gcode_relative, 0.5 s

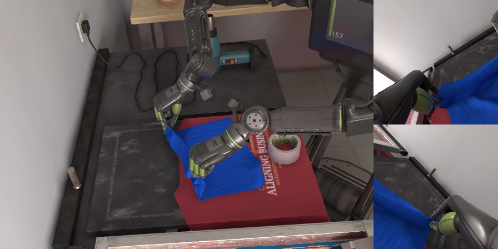R 535 -353 63, 11 -9 -99, 85 -50 14, 0, tips 16 38 126, 20 54 127, 6 45 63, -10 43 56, -22 42 51. L 642 -123 91, 24 -15 -96, -82 50 -28, 0, tips 16 -33 124, 18 -51 126, 7 -45 63, -10 -43 56, -22 -42 51. Camera 1164 428 946, -50 -55 -66, -68 72 -8

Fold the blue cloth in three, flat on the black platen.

T1 G91 G1 X29.7 Y-12.2 Z-25.2 A3.7 B4.9 C-0.9 S0.0
T1 M100 (thumb) -1.2 -18.2 4.2
T1 M100 (index) -2.1 17.5 5.6
T1 M100 (middle) 0.0 0.0 4.1
T1 M100 (ring) -0.2 -0.6 2.6
T1 M100 (little) -0.2 -0.9 2.6
T2 G91 G1 X3.7 Y-1.6 Z4.0 A0.4 B0.4 C0.1 S0.0
